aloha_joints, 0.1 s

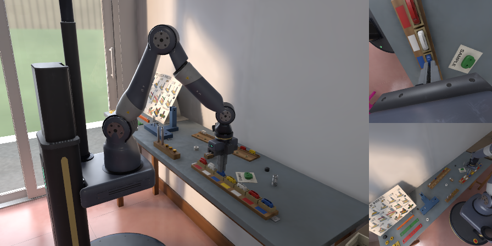R joints 39 33 100 0 47 -130, 365 -252 54, 0 0 -100, 100 0 0, 5. Torso joints 413. Base. Camera -295 -988 570, 52 79 -32, 84 -54 2
[0.688, 0.575, 1.753, -0.003, 0.815, -2.262, 0.05, 0.413, 0.000, 0.000, 0.000]

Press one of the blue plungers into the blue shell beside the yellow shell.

[0.689, 0.582, 1.756, -0.001, 0.805, -2.264, 0.00, 0.412, 0.000, 0.000, 0.000]
